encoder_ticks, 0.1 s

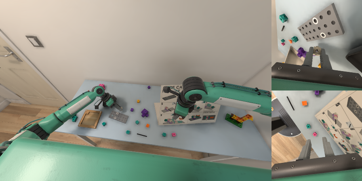R joints 74 50 -82 136 79 -94 14, 391 -177 1004, 0 0 -100, 94 -34 0, 32. L joints 24 43 -40 100 86 -75 -22, 488 169 828, -13 -65 -75, 76 41 -49, 19. Torso joints 702. Base. Head 6 50. Camera 131 9 1488, 64 7 -77, 11 -99 0
2893,2618,1113,3593,2952,980,2211,32,2317,2533,1588,3190,3021,1196,1799,19,702,0,0,2048,2120,2617

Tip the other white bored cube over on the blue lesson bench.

2893,2618,1113,3593,2952,980,2211,32,2355,2502,1576,3138,3030,1146,1985,0,702,0,0,2048,2120,2617
